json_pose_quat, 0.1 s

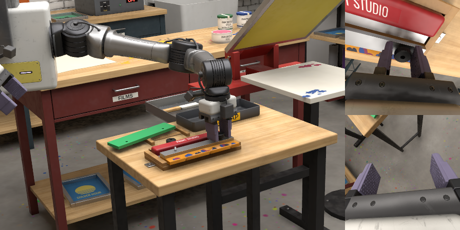R 492 57 198, 5 63 -77, 98 -19 -9, 94. L 525 592 52, 0 1 -100, -44 90 1, 35. Camera 1976 240 608, -94 15 -32, 17 98 -6
{"right": {"position": [0.492, 0.057, 0.198], "rotation": [0.245, -0.736, -0.587, -0.233], "gripper": 0.094}, "left": {"position": [0.525, 0.592, 0.052], "rotation": [0.001, -0.228, 0.974, 0.006], "gripper": 0.035}}

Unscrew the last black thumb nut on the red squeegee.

{"left": {"rotation": [0.002, -0.230, 0.973, 0.005], "gripper": 0.016}}
